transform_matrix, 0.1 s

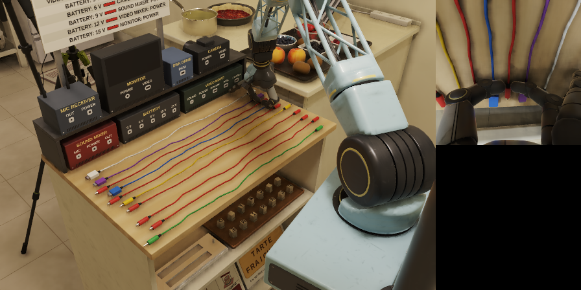R 646 -555 5, 6 -17 -98, 98 -16 9, 9, tips 0 -18 157, 30 124 157, 0 14 160, -30 124 157. Camera -55 687 832, 48 -66 -59, -81 -59 0
matrix: 0.175 0.983 0.061 0.646 0.971 -0.162 -0.174 -0.555 -0.161 0.090 -0.983 0.005; gripper: 0.009; thumb: 0.000 -0.018 0.157; index: 0.030 0.124 0.157; middle: 0.000 0.014 0.160; ring: -0.030 0.124 0.157

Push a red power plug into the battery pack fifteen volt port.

matrix: 0.175 0.982 0.066 0.647 0.971 -0.161 -0.175 -0.555 -0.161 0.094 -0.982 0.003; gripper: 0.001; thumb: 0.000 -0.014 0.158; middle: 0.000 0.009 0.160
